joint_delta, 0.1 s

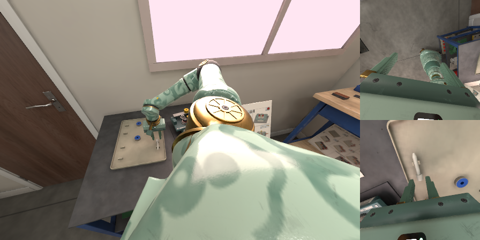R joints 102 88 -131 109 -121 68 70, 317 -475 50, 0 0 -100, 90 44 1, 29. L joints 134 52 -110 88 159 -129 81, 467 334 424, 1 0 -100, 0 -100 0, 110. Torso joints 399. Base. Head -74 42. Camera 69 -80 592, 20 -71 -67, -96 -27 0

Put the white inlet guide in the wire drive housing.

R471477490479512448526500 B500500500
